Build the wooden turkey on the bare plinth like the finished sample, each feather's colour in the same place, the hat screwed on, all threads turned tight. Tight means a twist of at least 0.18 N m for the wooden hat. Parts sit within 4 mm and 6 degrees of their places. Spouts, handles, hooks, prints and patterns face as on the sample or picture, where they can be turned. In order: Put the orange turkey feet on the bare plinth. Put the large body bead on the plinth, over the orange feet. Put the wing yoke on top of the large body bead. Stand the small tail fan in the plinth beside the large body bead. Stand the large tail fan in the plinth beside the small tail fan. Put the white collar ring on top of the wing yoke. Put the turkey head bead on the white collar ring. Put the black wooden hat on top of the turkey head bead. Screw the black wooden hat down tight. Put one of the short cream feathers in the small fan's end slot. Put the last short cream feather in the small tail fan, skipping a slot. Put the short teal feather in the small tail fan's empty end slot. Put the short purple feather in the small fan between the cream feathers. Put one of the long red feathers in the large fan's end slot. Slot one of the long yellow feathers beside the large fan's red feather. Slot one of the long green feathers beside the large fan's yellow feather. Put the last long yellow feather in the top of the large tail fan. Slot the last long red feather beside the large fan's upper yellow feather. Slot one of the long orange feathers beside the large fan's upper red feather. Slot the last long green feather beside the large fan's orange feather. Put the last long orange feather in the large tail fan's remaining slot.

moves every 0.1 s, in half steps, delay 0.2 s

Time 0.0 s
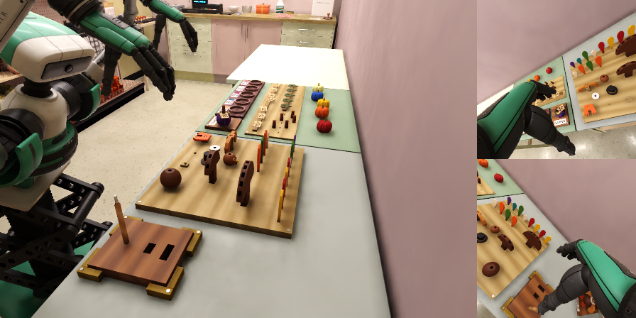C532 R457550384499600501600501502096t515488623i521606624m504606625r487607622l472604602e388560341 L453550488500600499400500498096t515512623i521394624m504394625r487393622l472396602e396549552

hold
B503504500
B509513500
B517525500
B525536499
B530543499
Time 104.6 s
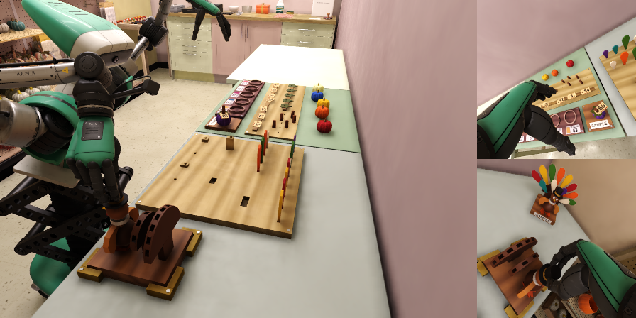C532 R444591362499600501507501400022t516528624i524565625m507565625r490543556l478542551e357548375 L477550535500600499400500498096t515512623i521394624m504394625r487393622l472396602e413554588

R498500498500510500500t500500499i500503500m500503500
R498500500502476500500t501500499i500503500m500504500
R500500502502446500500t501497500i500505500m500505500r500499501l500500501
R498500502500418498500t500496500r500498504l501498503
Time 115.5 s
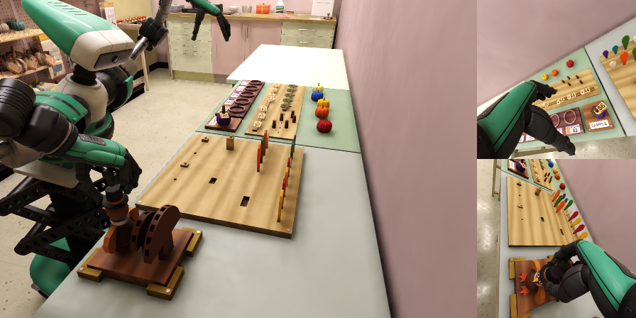C532 R444591362499600501573500568035t515522624i524571626m506572626r490541566l479539559e359585358 L477550534500600499400500498096t515512623i521394624m504394625r487393622l472396602e413554588

R500500500t500502499m500499499
Rt500509497i499496498m500498498r500500499l500500499
Rt500516495i499493497m500494497r500500497l500500497
Rt501519495i498491497m499491497l501500497
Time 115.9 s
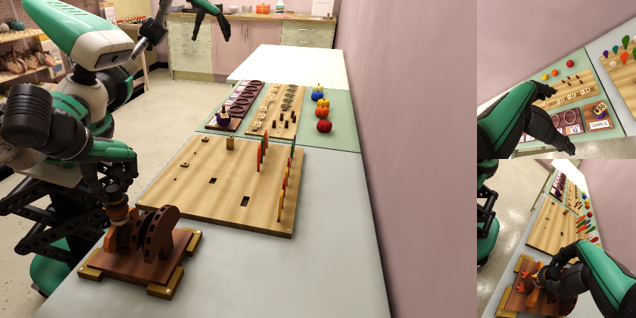C532 R444591362500600501545499590024t516526625i524564626m506565626r490541566l479539559e369587356 L477550534500600499400500498096t515512623i521394624m504394625r487393622l472396602e413554588

Rr500500497
R500498500500510500500r500500497l501501498
R498498500500532500500m500492497l501500498
R498500498498558502500t500517495r500500497l500500498
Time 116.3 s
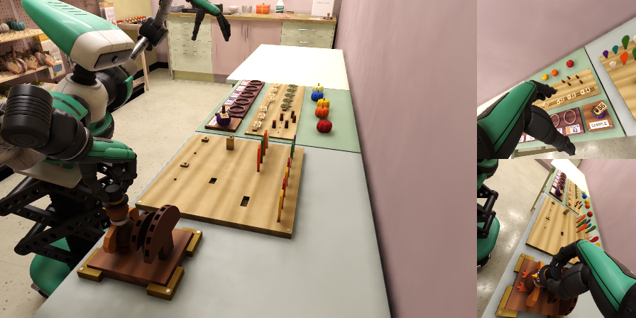C532 R444591362499600501545499589021t515528624i524564625m506565625r490540563l479539557e369586356 L477550534500600499400500498096t515512623i521394624m504394625r487393622l472396602e413554588

R496500498498580502500r500500497l500500498e424490518
R496500500500594500500
R496500500500598500500i499490497r500501497l500501498
R496500500500598500500
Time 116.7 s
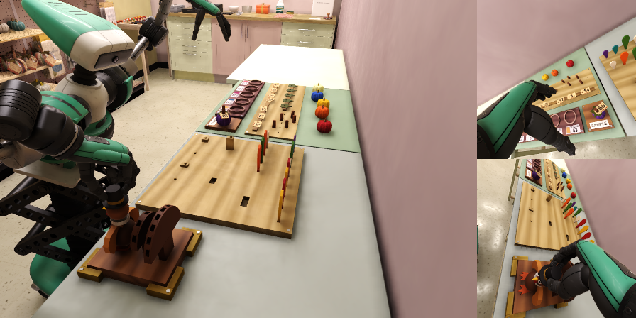C532 R444591362499600500575501566021t515528624i524564626m506565626r490540560l479539554e359585358 L477550535500600499400500498096t515512623i521394624m504394625r487393622l472396602e412554588

R496500500500598500500
R496500500500598502500e461456531
R496500500500600502500t503516495m500490496r500501499l500501499
R496500500498600502500
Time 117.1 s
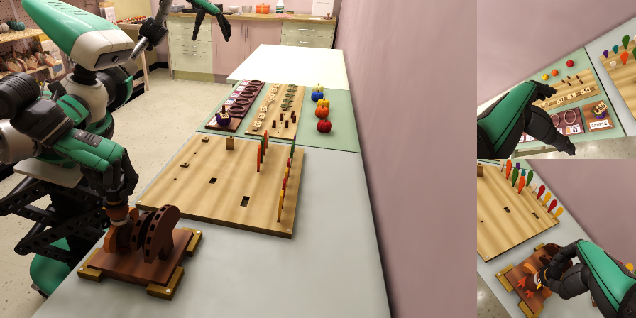C532 R444591362499600501600501501021t514529624i524564625m506566626r490541557l479540552e344579365 L477550534500600499400500498096t515512623i521394624m504394625r487393622l472396602e413554588

R496500502498598502500
R496500502500598502500r499501499
R498500500500598502500
R498500500500598502500
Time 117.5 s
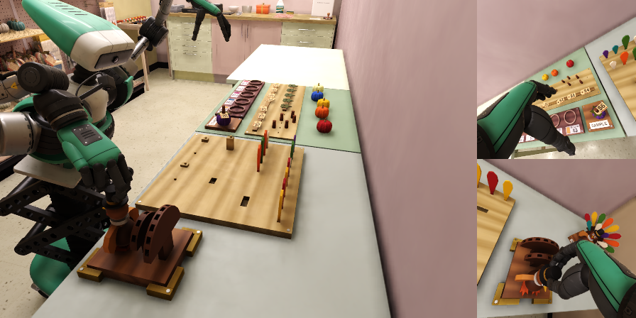C532 R444591362499600501576501436021t515529624i525564626m507566625r490542557l478541551e343566370 L477550534500600499400500498096t515512623i521394624m504394625r487393622l472396602e413554588

R498500500500600502500
R498500500500592502500t500509498i499495499m500495499
R498500498500574502500t500501500i500499500m500499500
R496498498500550502500t500499500i500501500m500501500
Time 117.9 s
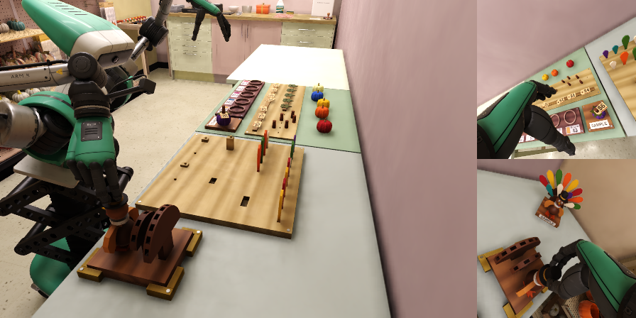C532 R444591362499600501515501401021t516529624i525564625m507565625r490543556l478541551e355550374 L477550534500600499400500498096t515512623i521394624m504394625r487393622l472396602e413554588

Rt500499500i500502500m500502500
R496500500500492500500t500499500i500502500m500503500
R498500502500462498500t500498500i500503500m500503500
R500500502500434498500t500495500i499506500m500505500r500499502l500499502
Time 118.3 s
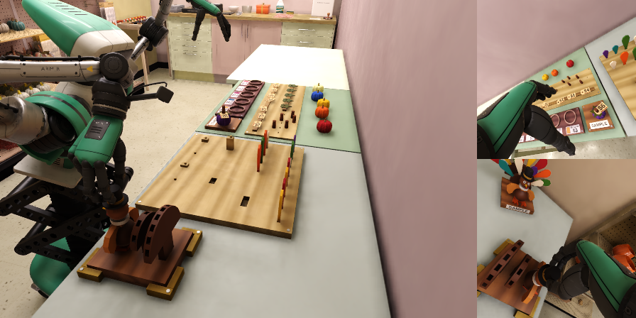C532 R444591362499600501477500403025t516526625i525566626m507567625r490543556l478541551e365544376 L477550534500600499400500498096t515512623i521394624m504394625r487393622l472396602e413554588

R500500502502410498500r500498506l501498505e428560478
R498500502500396500500r500500505l500499504
R496498502500392500500t500499500r500499503
R498498502500390498500r500500502l500500502
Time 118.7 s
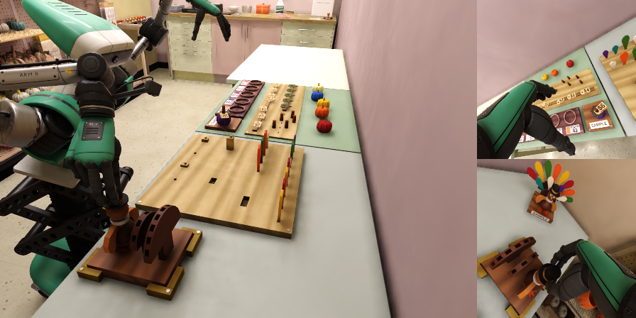C532 R444591362499600501521502402035t516522625i524571626m507572626r490541558l478540553e354552373 L477550534500600499400500498096t515512623i521394624m504394625r487393622l472396602e413554588

R498500500500390498500r500500502
R498500498500390498500r500501503
R498498496500390498500r500500502l501500502
R500498496500390498500r500500502
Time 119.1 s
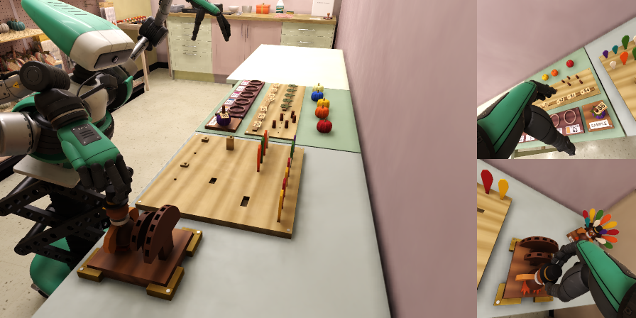C532 R443591363499600501585502447037t515521625i524572626m507573626r490541562l478540557e342570368 L477550534500600499400500498096t515512623i521394624m504394625r487393622l472396602e413554588

R500498496498390498500
R500498498498390498500r500499501l500500501
R502500498500390500500
R502500500500398500500t500506500i500493500m499494500r500499501
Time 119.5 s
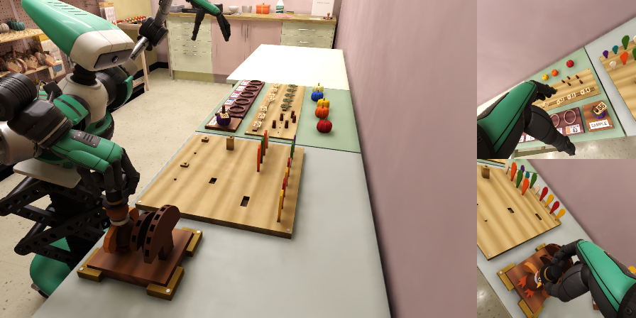C532 R443591362499600501597501524037t515521625i524572626m507573626r490541565l479540558e348582362 L477550534500600499400500498096t515512623i521394624m504394625r487393622l472396602e413554588

R502500502500416500500t500512500i500488500m499489500
R502498502498442500500t500504499i500497499m500498499
R500500500498472500500t500509497i499496498m500496498r500500498l501500499
R500500500t500516495i499495497m500494497r500500497l501500497
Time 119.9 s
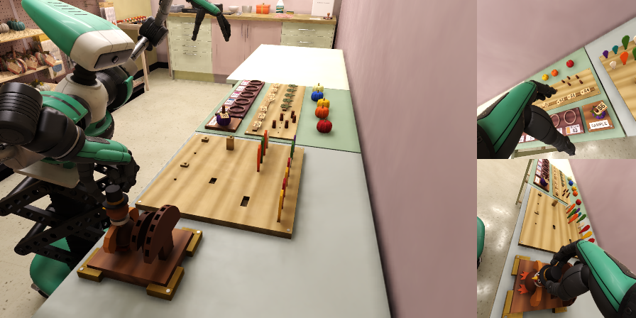C532 R444591362499600501557499582026t515526625i524567626m506567626r490540566l478539559e365586357 L477550534500600499400500498096t515512623i521394624m504394625r487393622l472396602e413554588

Rt501518495i499492498m500492498
Rr500500497
R500498500500512500500r500500497l501500498
R498498500500534500500l501501498
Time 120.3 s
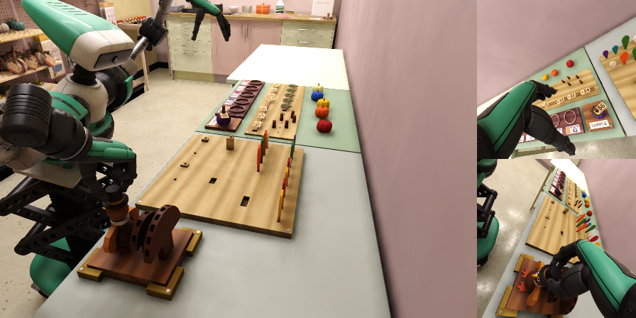C532 R444591362499600501546500589022t516528624i524565625m506566625r490540563l479540557e369586356 L477550534500600499400500498096t515512623i521394624m504394625r487393622l472396602e413554588

R496500500500558502500m499493497r500500497l500501498
R496500500500578502500e426490518
R496500500500592500500r500501497l500500498
R496500500500598500500
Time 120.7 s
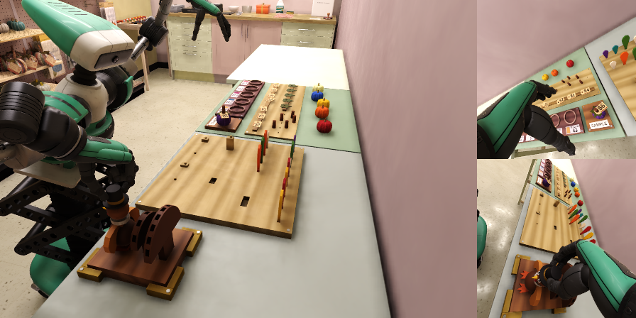C532 R444591362499600501565500576021t515529624i524565625m506566625r490540560l479540554e362585357 L477550534500600499400500498096t515512623i521394624m504394625r487393622l472396602e413554588

R496500500500598500500t502515496m500492497r500501498l500501498
R498500500500598502500e447466530
R498500500498598502500
R498500500498598502500i498492498m500491497r500501499l500501499
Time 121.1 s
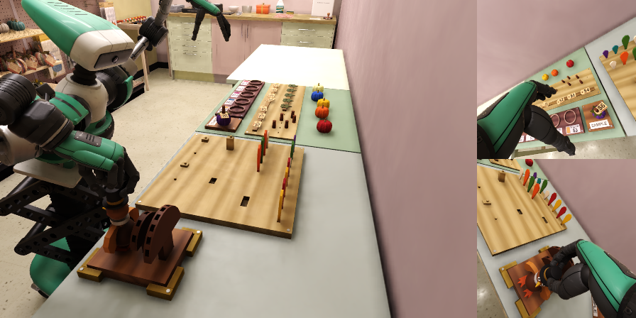C532 R444591362499600501598501518021t515530624i524565625m506566625r490541558l479541552e347581363 L477550534500600499400500498096t515512623i521394624m504394625r487393622l472396602e413554588

R498500502498598500500
R498500500500598500500
R496500500500598502500r499501499
R496500500500598502500
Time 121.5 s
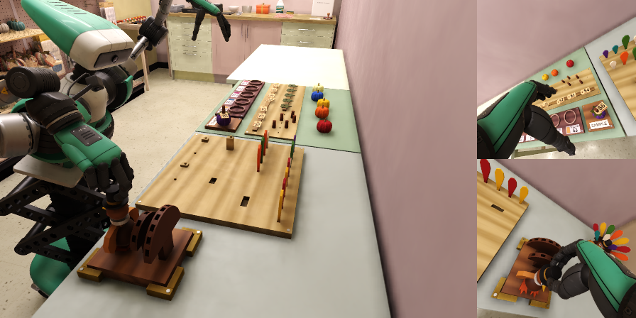C532 R444591363499600501586501450021t516530624i524565625m506567625r490542556l478542551e342570369 L477550534500600499400500498096t515512623i521394624m504394625r487393622l472396602e412554589

R498500500498600502500
R498500498500600502500e574424522
R498500498500590502500t500508498i499495499m500495499
R496500498500574502500t500501500i500499500m500501500
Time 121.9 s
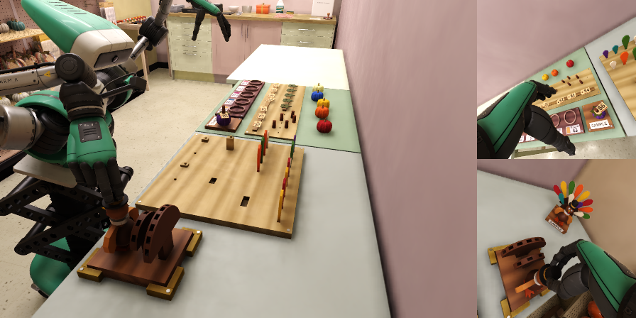C532 R444591363500600501533501405021t517530624i524565625m506566625r490542556l478542551e351554372 L477550534500600499400500498096t515512623i521394624m504394625r487393622l472396602e412554589

R496500498500552502500t499500500i500501500
Rt499499500i500502500m500502500
R496500500500492500500t500499499i500503500m500503500
R498500500500462500500t500499499i500503500m500504500
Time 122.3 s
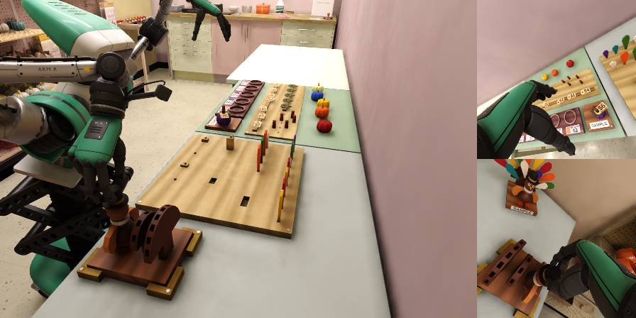C532 R444591362499600500479500402024t517527625i524566625m506567625r490542556l478542551e364544376 L477550534500600499400500498096t515512623i521394624m504394625r487393622l472396602e412554588

R498498502502434500500t499495500i500505500m500504500r500499502l500499501
R498498502502410500500t498495500r500498506l501498505e426562478
R498500502500396498500i500502500r500499505l501497505
R498500502500392498500l500499504
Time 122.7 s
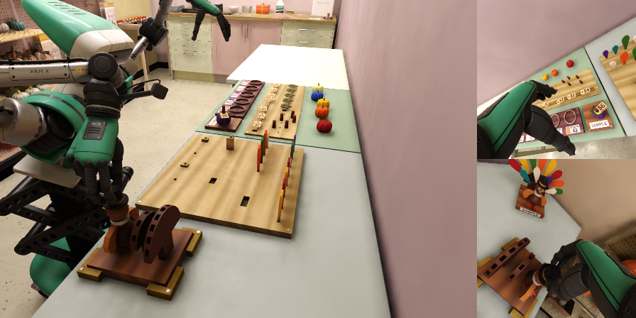C532 R444591362499600501503501400030t517525624i524570625m506571625r490542556l478542551e359548374 L477550534500600499400500498096t515512623i521394624m504394625r487393622l472396602e412554588

R498498500500392498500r500500502l500500503
R498498498500392498500r500500502
R498500498500390498500
R498498498500390498500r500500502l501500501
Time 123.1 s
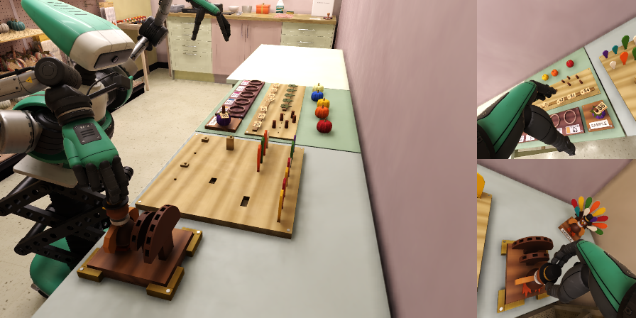C532 R443591363499600501572502430036t515521624i524572625m506572625r490541561l478540556e344566369 L477550534500600499400500498096t515512623i521394624m504394625r487393622l472396602e412554588

R500498498498390498500r500500502
R500498498498390498500r500500502l500500501
R500500498500392500500r500500502l500499501
R502500498500392500500
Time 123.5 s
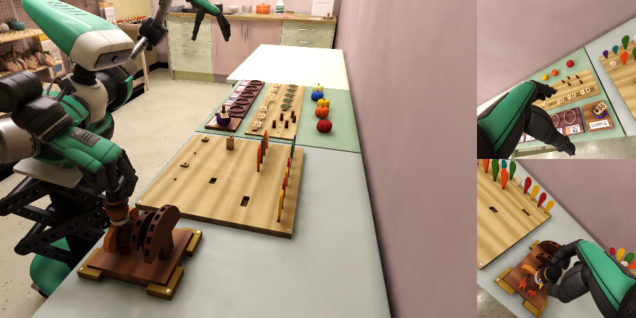C532 R443591362499600501600501503036t515521624i524572625m506572625r490541564l479540558e345580364 L477550534500600499400500498096t515512623i521394624m504394625r487393622l472396602e413554588

R502500498500398500500t500504500i500495500m500496500r500499501
R502500500500416498500t500510500i500489500m500490500
R502500502498442500500t500511500i500489500m500489500
R500498502498472500500i500494500m500495500
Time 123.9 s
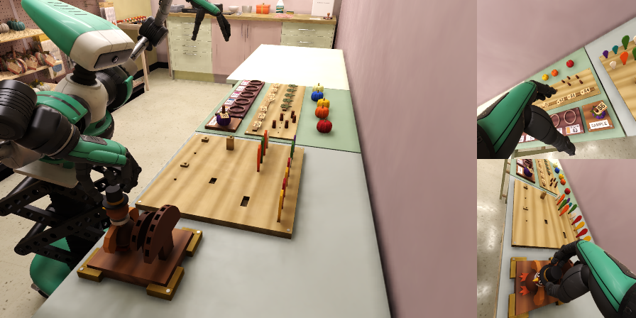C532 R444591362499600501569500573034t515522624i524571625m506571625r490541566l478539559e361585358 L477550534500600499400500498096t515512623i521394624m504394625r487393622l472396602e413554588

Rt500502499i499499499m500500499
Rt500509497i499496498m500497498r500501498l501500499
Rt500515495i498493497m500493497r500500497l501500497
Rt501517495i499492498
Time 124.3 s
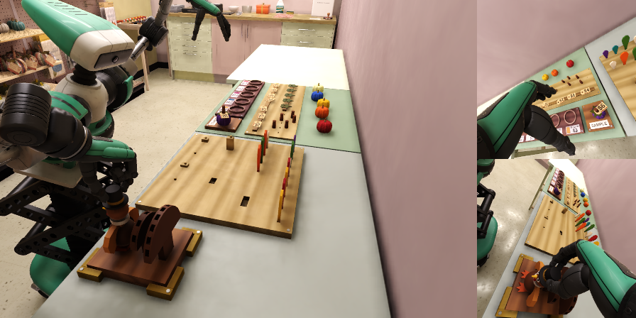C532 R444591362500600501547500588023t516526625i524564626m506565625r490540566l478539559e368586356 L477550534500600499400500498096t515512623i521394624m504394625r487393622l472396602e413554588

R500498500500502500500i499491498m499492497r500500497
R498498500500520500500r500500497l501501498
R498500498500546502500l501501498
R496500498500570502500m500492497r500500497l501501498
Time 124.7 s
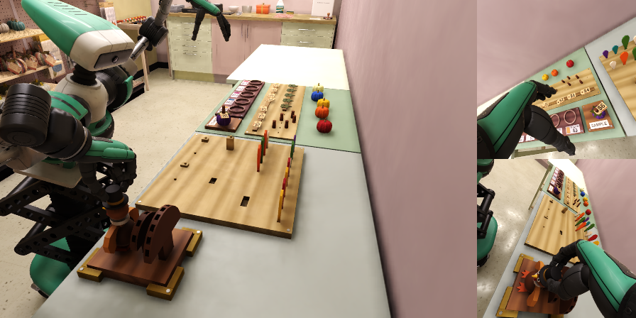C532 R444591362499600501549500587021t515528624i524563625m506565625r490540562l479539556e368586356 L477550534500600499400500498096t515512623i521394624m504394625r487393622l472396602e413554588

R496500498500586500500l500500498e422488522
R496500500498596500500
R496500500498598500500m500491497r500501497l500500498
R496500500500598500500
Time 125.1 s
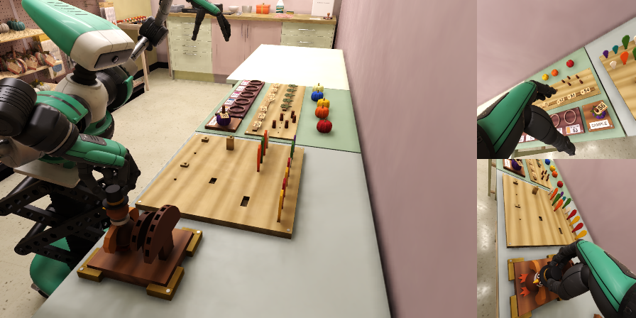C532 R444591362499600501586501550021t515528624i524563626m506565625r490540559l479540554e356584359 L477550535500600499400500498096t515512623i521394624m504394625r487393622l472396602e412554588

R496500500500598500500
R496500500500598502500i498491497r500501499l500501499e472452528
R496500500500598502500
R496500500500598502500
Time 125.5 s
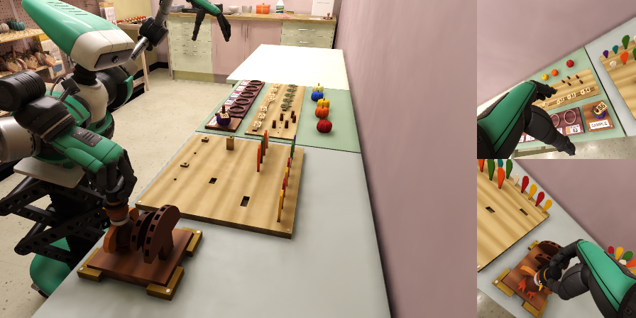C532 R444591362499600501598501482021t515529624i525564626m506566625r490541557l479540552e343577366 L477550534500600499400500498096t515512623i521394624m504394625r487393622l472396602e413554588

R496500500498598502500r500501499l500501499
R496500502498598502500
R496500500500598502500
R498500500500598502500
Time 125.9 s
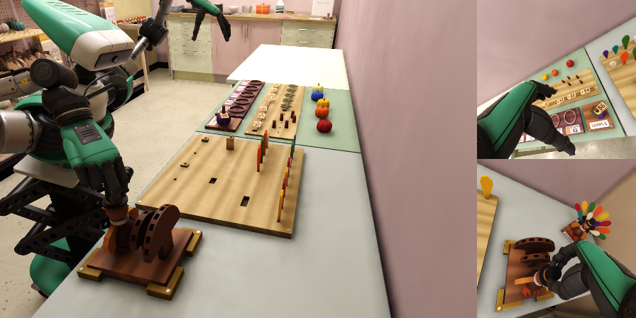C532 R444591362499600501563501422021t516529624i525564626m506565625r490542556l478541551e344564370 L477550534500600499400500498096t515512623i521394624m504394625r487393622l472396602e413554588

R498500498500596502500t501512497i498493498m500493498r500501500e576428522
R498500498500582502500t500505499i499497499m500497499
R498500498500564502500t499500500i500501500m500501500r500499500
R496500498500536502500t500499500i500501500m500502500r500499500
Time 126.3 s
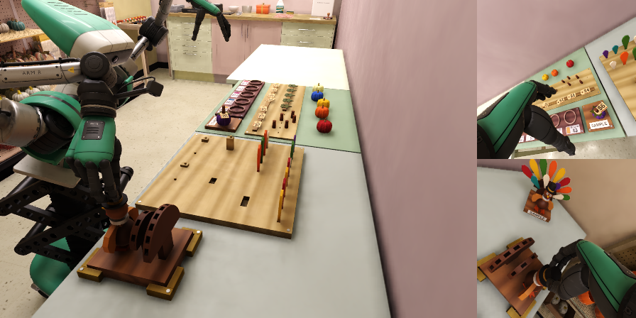C532 R444591362499600501499500400021t516528624i524563625m506565625r490543556l478542550e357549374 L477550534500600499400500498096t515512623i521394624m504394625r487393622l472396602e412554588

R496500500500508500500t500499500i500502500m500503500
R498500502502476500500t500499500i500502500m500503500
R498500502502448500500t499496500i500506500m500505500r500500501l500500501
R498500502502422498500t499495500i500508500r500499502l501497503
